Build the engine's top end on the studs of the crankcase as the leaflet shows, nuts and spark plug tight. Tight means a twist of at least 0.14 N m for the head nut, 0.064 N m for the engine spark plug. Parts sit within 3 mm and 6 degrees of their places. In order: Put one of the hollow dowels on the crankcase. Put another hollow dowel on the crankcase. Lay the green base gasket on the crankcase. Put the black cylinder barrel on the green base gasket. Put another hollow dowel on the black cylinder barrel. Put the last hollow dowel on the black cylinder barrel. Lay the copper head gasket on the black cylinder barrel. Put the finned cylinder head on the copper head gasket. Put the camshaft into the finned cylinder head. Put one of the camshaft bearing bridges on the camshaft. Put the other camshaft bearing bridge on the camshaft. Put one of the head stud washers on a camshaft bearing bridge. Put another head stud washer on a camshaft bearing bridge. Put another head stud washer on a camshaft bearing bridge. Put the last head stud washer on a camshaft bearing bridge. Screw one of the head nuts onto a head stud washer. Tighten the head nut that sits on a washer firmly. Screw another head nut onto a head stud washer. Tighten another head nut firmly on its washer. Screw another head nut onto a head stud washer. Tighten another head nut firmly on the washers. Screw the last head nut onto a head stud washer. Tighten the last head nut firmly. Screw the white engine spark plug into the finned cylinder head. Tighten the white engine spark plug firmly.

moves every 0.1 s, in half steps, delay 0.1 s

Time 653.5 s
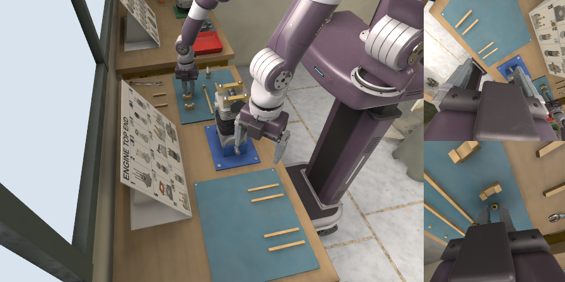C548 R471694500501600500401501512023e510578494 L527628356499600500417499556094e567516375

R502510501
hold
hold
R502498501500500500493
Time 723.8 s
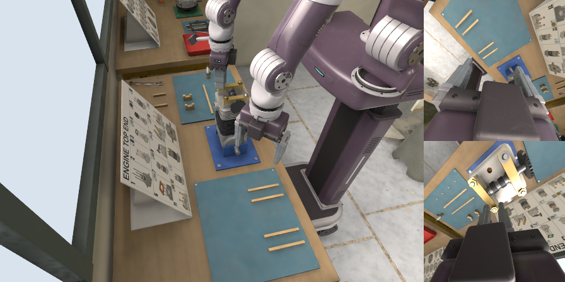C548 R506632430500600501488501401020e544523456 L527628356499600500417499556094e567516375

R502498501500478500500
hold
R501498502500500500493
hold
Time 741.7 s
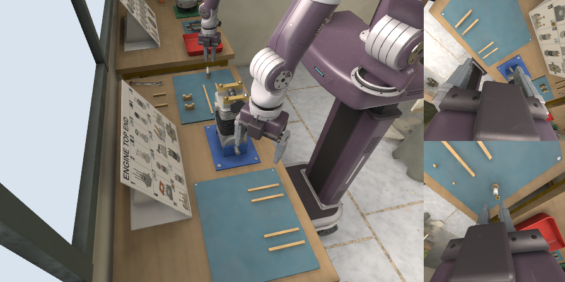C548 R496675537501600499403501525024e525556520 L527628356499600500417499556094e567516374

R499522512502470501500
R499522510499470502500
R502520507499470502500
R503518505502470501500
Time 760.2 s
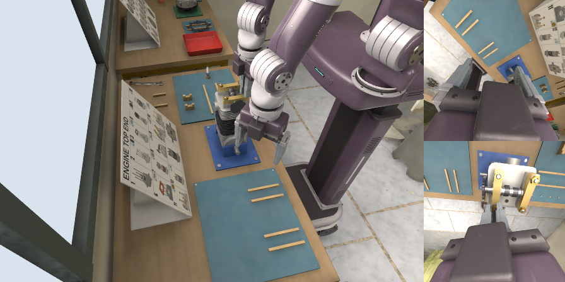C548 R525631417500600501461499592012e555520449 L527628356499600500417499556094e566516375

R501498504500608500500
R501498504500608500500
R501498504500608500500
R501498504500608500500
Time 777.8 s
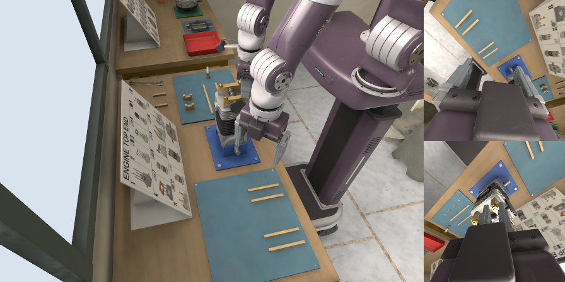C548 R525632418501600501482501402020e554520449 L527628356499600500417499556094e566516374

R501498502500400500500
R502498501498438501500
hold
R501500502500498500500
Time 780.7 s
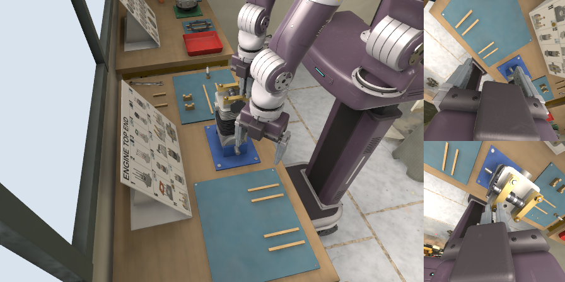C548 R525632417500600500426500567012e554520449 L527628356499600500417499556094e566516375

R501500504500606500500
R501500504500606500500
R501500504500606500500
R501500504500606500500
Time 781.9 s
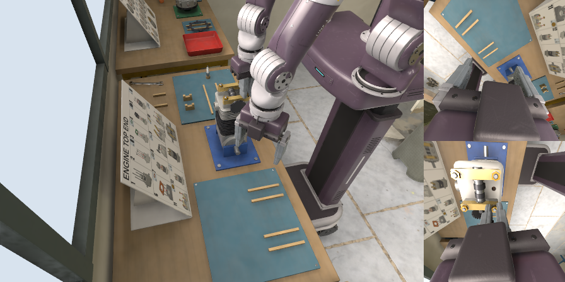C548 R525632417500600501593500538012e554520449 L527628356499600500417499556094e566516375

R501500504500544500500
R501500502500544500504
R501498502500544500500
R501498502500540500500
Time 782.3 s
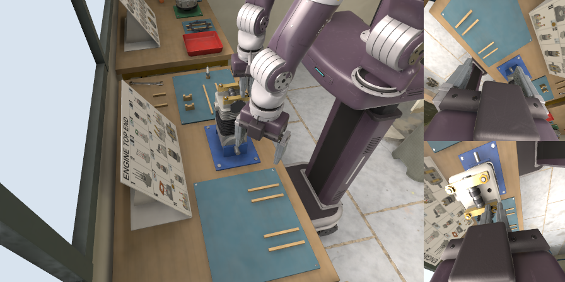C548 R525632418501600501600499506014e554520449 L527628356499600500417499556094e566516374

R501498502500526500500
hold
hold
R502498501499500502510
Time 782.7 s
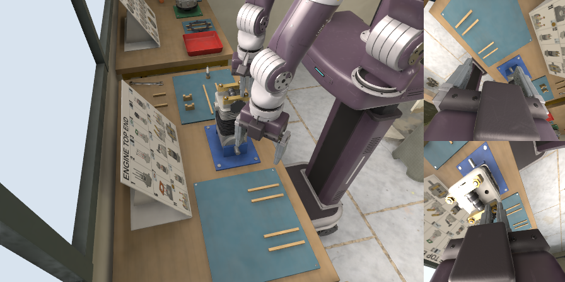C548 R525632418501600501599499487014e554520449 L527628356499600500417499556094e566516374

R502498501499500502507
hold
hold
hold
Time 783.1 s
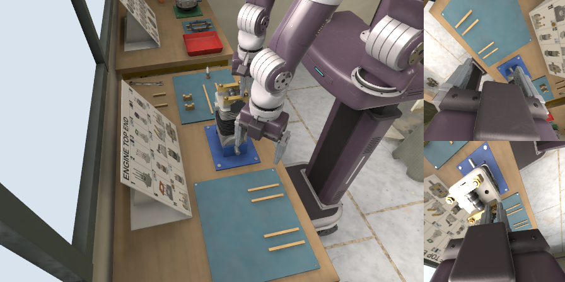C548 R525632418500600501599500487014e554520449 L527628356499600500417499556094e566516374

hold
hold
R501492502
R501484504
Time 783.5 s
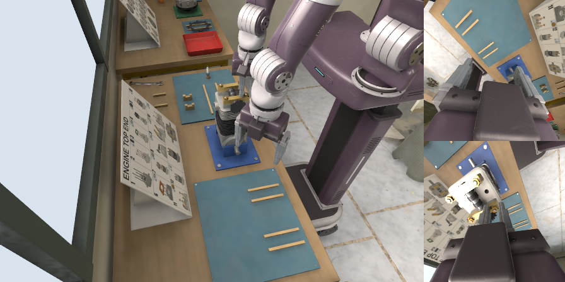C548 R525632417500600501599500487021e554520449 L527628356499600500417499556094e566516374

R500472506
R499462510500498500500
R495460526500488500500
R489466547502478501500
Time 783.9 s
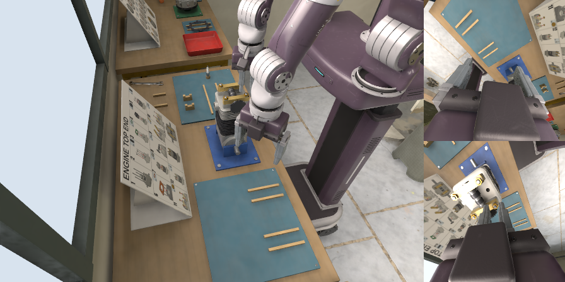C548 R525627418500600500599500488021e556517452 L527628356499600500417499556094e566516374

R483480570502470501500
R478492587500464500503
R476504597500462500500
R475514599502462501500
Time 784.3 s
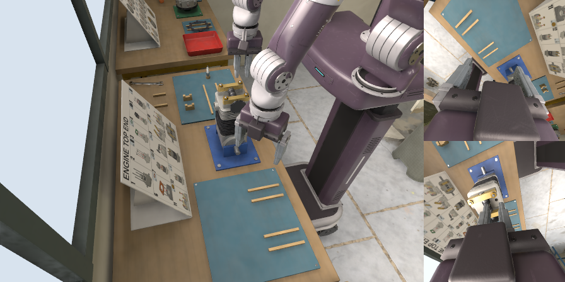C548 R521622432500600500600500509024e557512461 L527628356499600500417499556094e566516374

R476528597502462501500
R476538595502462501500
R477544593502462501500
R477548593502462501500
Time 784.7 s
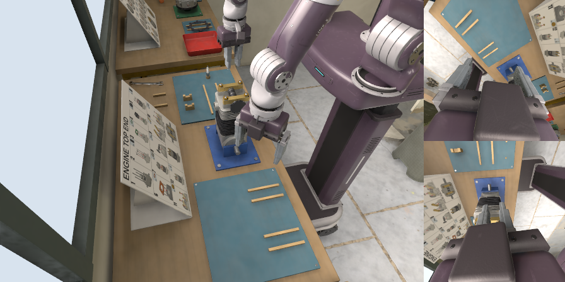C548 R516628452501600499593500536024e552513469 L527628356499600500417499556094e566516374

R477548591503462503500
R479548592503462503500
R479548592502464501500
R477548591502464501500
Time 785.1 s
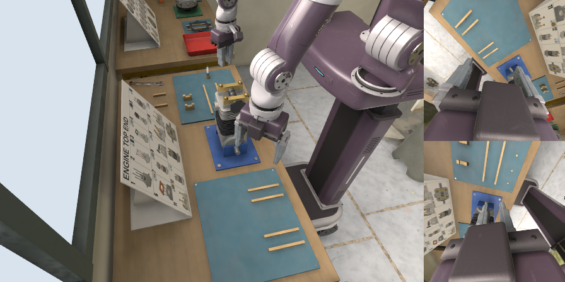C548 R511638471501600500579500561024e543519477 L527628356499600500417499556094e566516374

R477550593501462502500
R477550593501462502500
R477550593503462503500
R477548591504462501500
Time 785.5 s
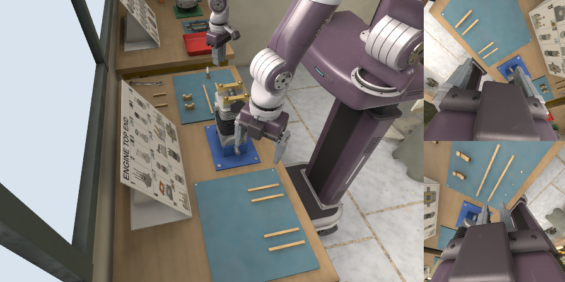C548 R505649491501600499559501581024e533528489 L527628356499600500417499556094e567516374

R477548591504462501500
R477548593501462502500
R477548591501462502500
R478548587504462501500
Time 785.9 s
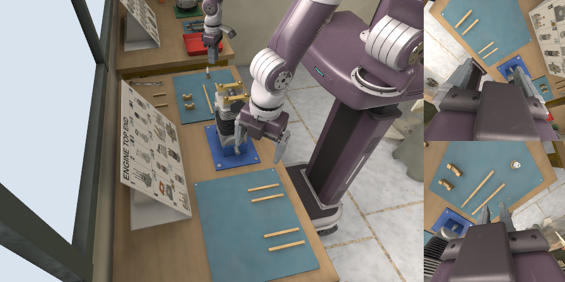C548 R500659510501600499534501594024e527539503 L527628356499600500417499556094e567516374

R480542580504462501500
R484536568502464501500
R487524548501466502500
R495516528501464502500
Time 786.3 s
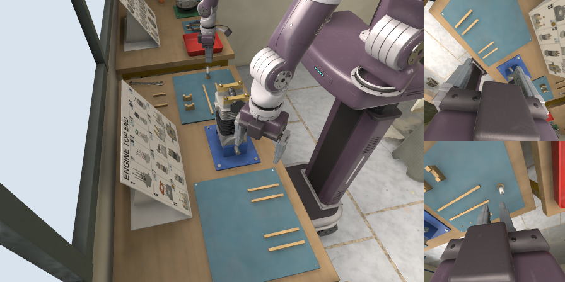C548 R495669527501600499507501600024e524550514 L527628356499600500417499556094e567516374

R498506514504440501500
R501500504504412501500
R501498498501398502500
R501498498500396500500
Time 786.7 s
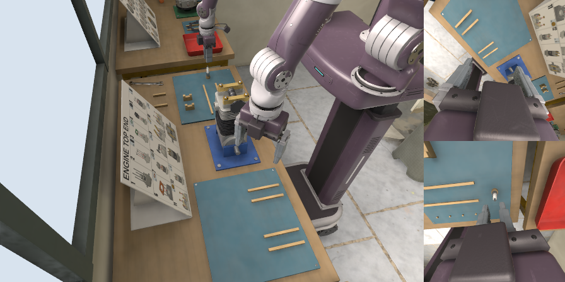C548 R494671531501600500462500592024e524552516 L527628356499600500417499556094e567516375

R502498501502396501500
R502498501502396501500
R502498499500396500500
R502498499500402500500
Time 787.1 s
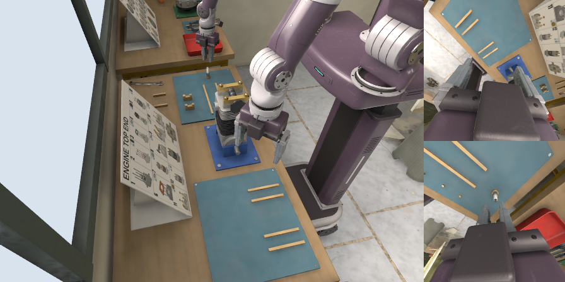C548 R494671531500600500407500538024e524552516 L527628356499600500417499556094e567516375

R502498501502438501500
hold
hold
hold
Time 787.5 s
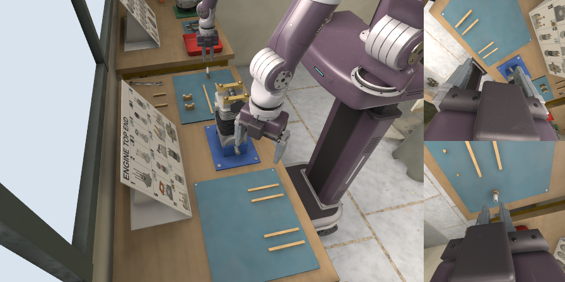C548 R494671531501600500400501491024e524553516 L527628356499600500417499556094e567516375

hold
hold
R502498499
R501498496
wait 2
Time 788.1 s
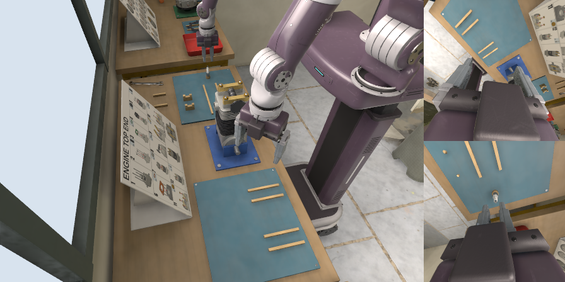C548 R494671531500600500400501492024e524552516 L527628356499600500417499556094e567516375

hold
R502504499
R500512500
R500524500498500499500
R498532499
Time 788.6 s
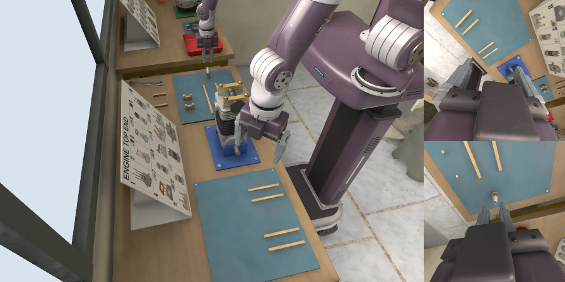C548 R494673531501600500400501492024e523554516 L527628356499600500417499556094e567516375

R498534499
R500534500
R502530501
R502524499
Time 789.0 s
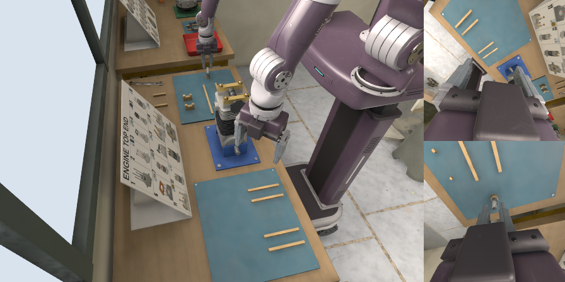C548 R493681531501600499400501492024e521561517 L527628356499600500417499556094e567516375

R502514501
R502506501
R502502499
hold
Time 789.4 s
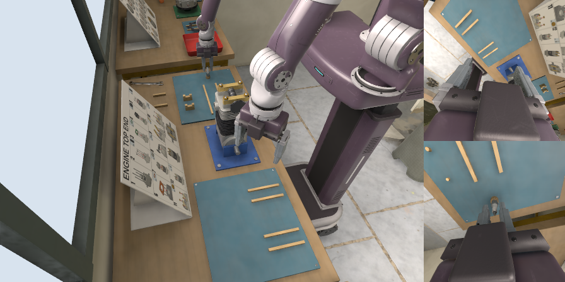C548 R493684531501600499400501492024e521565517 L527628356499600500417499556094e567516375

hold
R502498501500500500493
hold
R502498499500500500493
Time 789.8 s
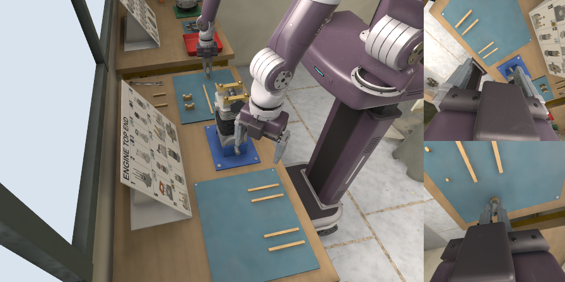C548 R493685531501600499400501492017e521565517 L527628356499600500417499556094e567516375

hold
R501498498500498500497
hold
R502498501499500502497
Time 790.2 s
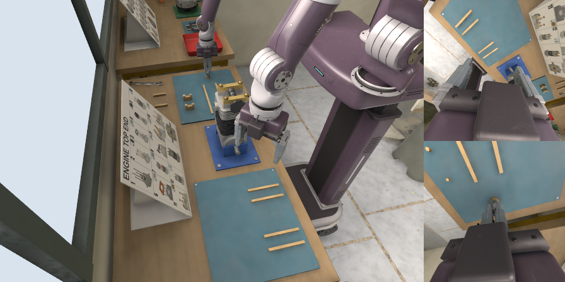C548 R493685531501600499400501491009e521565517 L527628356499600500417499556094e567516375

R502498501499502502497
R502498499500500500497
hold
hold
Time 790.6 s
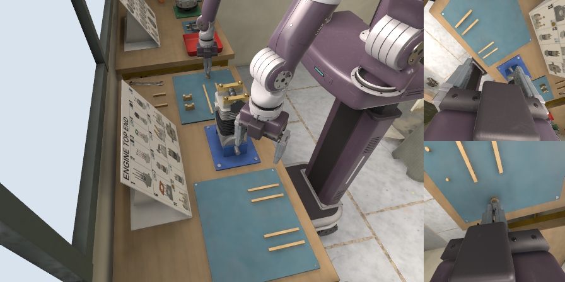C548 R493685531501600499400501491009e521565517 L527628356499600500417499556094e567516375

R502490501
R502482501
R503468497
R504456493
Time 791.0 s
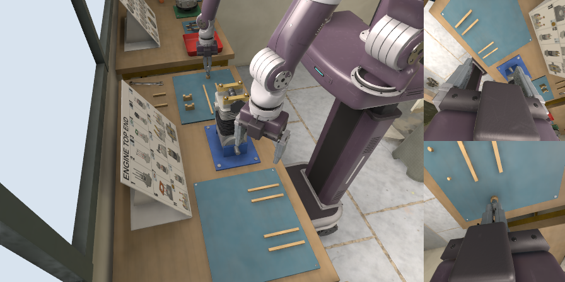C548 R493682531501600499400501491009e521563517 L527628356499600500417499556094e567516375

R508446479
R510440463
R515440444500490500500
R522442427500480500500
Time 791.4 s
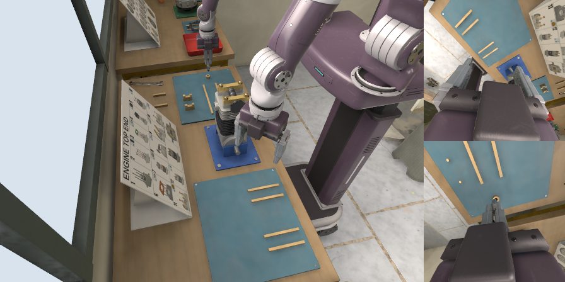C548 R495671525500600499400500490009e523553514 L527628356499600500417499556094e567516375

R526444418500472500500
R527446416499466498500
R525448416499464498500
R526448414498462499500
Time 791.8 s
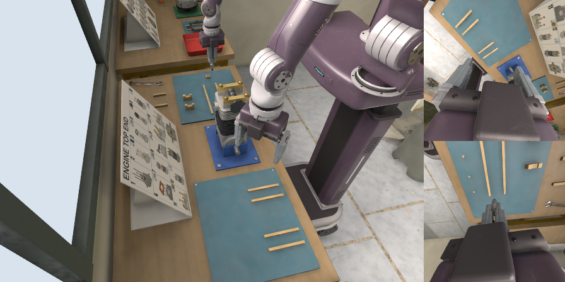C548 R500659508500600500405500469009e527539502 L527628356499600500417499556094e566516375

R525448416498462499500
R525446416498464499500
R526446414498464499500
R525448416499464498500
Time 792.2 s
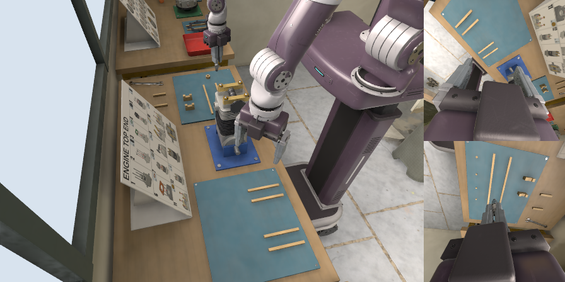C548 R505648490500600500417500444009e533528489 L527628356499600500417499556094e566516375

R525448416499462498500
R523448415498462499500
R526446414498462499500
R526446414498464499500
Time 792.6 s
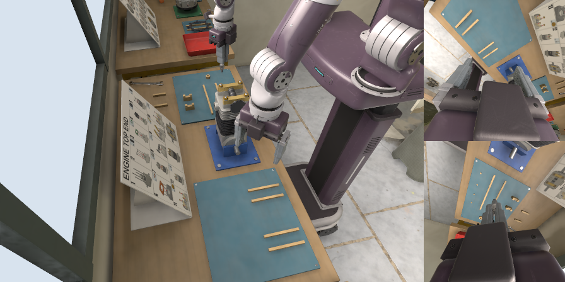C548 R510637472500600501436501423009e542519479 L527628356499600500417499556094e566516374

R525448416498464499500
R525448416499464498500
R523446415499464498500
R523446415498462499500
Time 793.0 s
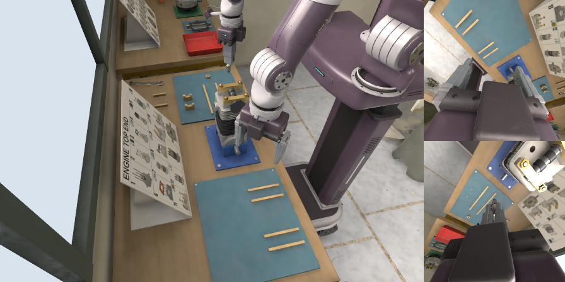C548 R515625454500600501458501409009e552513471 L527628356499600500417499556094e566516374

R525448416498462499500
R525450418499464498500
R524458421499464498500
R521472429499462498500
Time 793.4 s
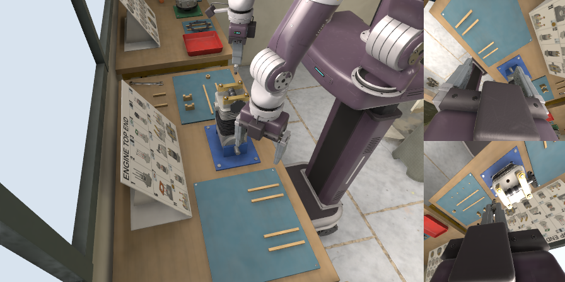C548 R520615436500600502484502401009e559509466 L527628356499600500417499556094e566516374

R515498444498462499500
R511526461496464499500
R508548479498464499500
R504558493498464499500
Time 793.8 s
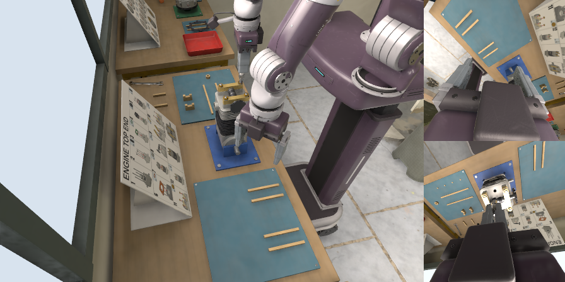C548 R522617425500600501512501401009e560511460 L527628356499600500417499556094e566516374

R502548499498466499500
R501532502498472499500
R501516502499484502500
hold
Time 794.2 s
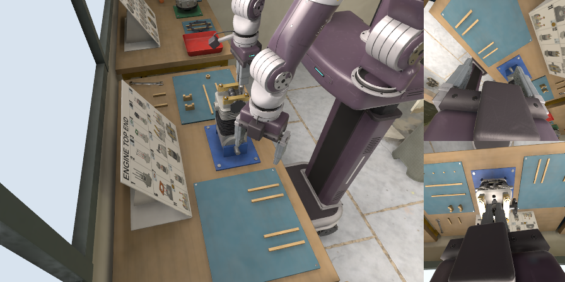C548 R522626425501600501534500406009e555516456 L527628356499600500417499556094e566516375

hold
hold
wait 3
R501498504
hold
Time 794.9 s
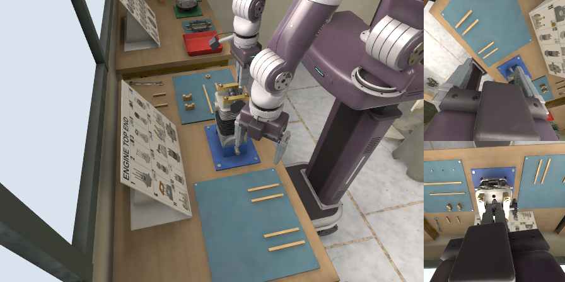C548 R522626425500600501535501406009e555516455 L527628356499600500417499556094e566516374

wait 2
R503500503500500500495
R503502503
R505506504
R505510504501500498500
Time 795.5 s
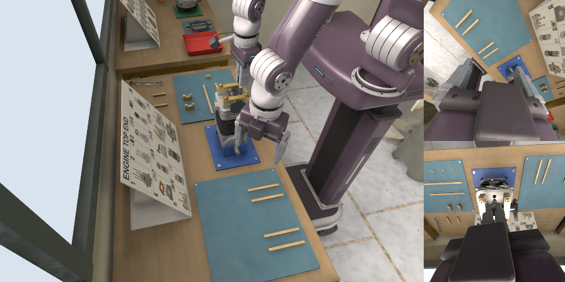C548 R522627425500600501535501406009e555516455 L527628356499600500417499556094e566516374

R505512504
R505512504
R506512502
R504510501
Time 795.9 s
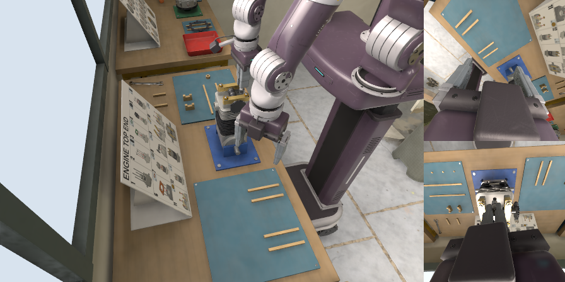C548 R523629425501600501535501406009e554517454 L527628356499600500417499556094e566516374

R501508502
R501506502
R501504502
R501504502
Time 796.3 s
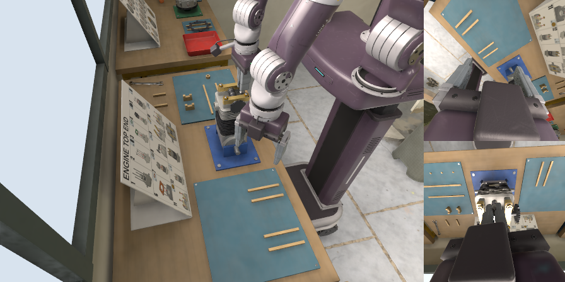C548 R524631425501600501535501406009e553518454 L527628356499600500417499556094e566516374

hold
hold
R501504502500548500500
R501504502500594500500
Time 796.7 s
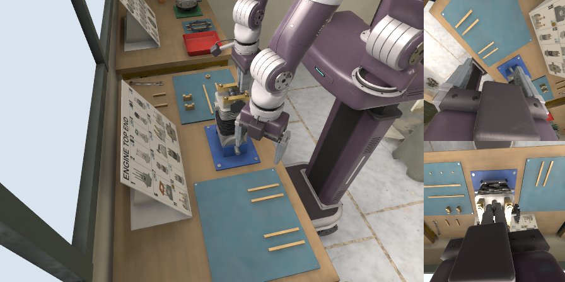C548 R524631425501600501535501406009e553519453 L527628356499600500417499556094e566516374

R501504502500610500500
R501504502500612500500
R501504504500612500500
R501504504500612500500
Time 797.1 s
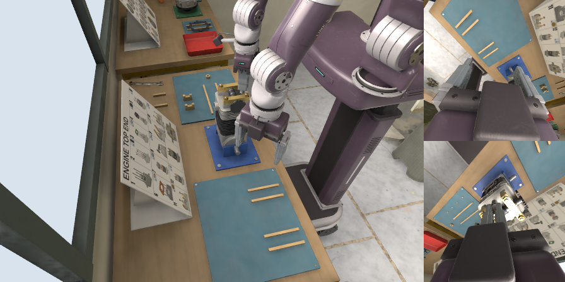C548 R524631425501600501461501408009e553519454 L527628356499600500417499556094e566516374

R501504504500612500500
R501504504501614498500
R501504504501612498500
R501502504501612498500
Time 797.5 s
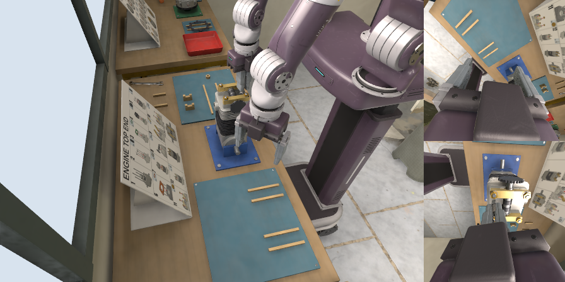C548 R523631425501600500405501468009e553519453 L527628356499600500417499556094e566516374

R500502506501612498500
R502502507501612498500
R502502507502612499500
R502502507502612499500
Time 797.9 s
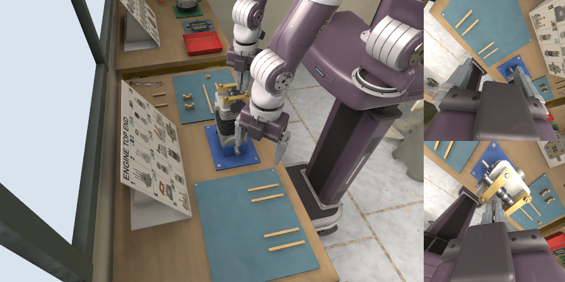C548 R523632425501600500413501549009e553518454 L527628356499600500417499556094e566516374

R503502505500612500500
R503502505500612500500
R503502505501612498500
R505502505501612498500
